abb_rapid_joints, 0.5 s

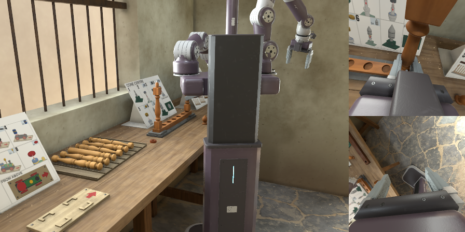R joints 76 -8 7 138 23 40 134, 176 -405 1212, 27 -1 -96, -71 -68 -19, 94. L joints -28 73 27 48 106 -68 -35, 572 142 956, 41 79 -46, 89 -46 -1, 28. Torso joints 863. Base. Camera -1470 295 1378, 97 -3 -26, -3 -100 -1
T_ROB_R: MoveAbsJ [75.6,-8.0,7.0,138.1,23.3,40.5,134.3], vmax, fine, tool0;
T_ROB_R: g_MoveTo 94.0;
T_ROB_L: MoveAbsJ [-27.9,73.4,26.6,47.9,105.8,-67.5,-35.5], vmax, fine, tool0;
T_ROB_L: g_MoveTo 27.9;
Set_torso [863.4];
Set_base [0.0,0.0,0.0];

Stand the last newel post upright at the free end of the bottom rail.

T_ROB_R: MoveAbsJ [75.3,-7.9,7.0,138.1,23.2,40.4,134.5], vmax, fine, tool0;
T_ROB_L: MoveAbsJ [-27.8,76.0,25.7,46.1,105.8,-67.4,-35.6], vmax, fine, tool0;
T_ROB_L: g_MoveTo 0.0;
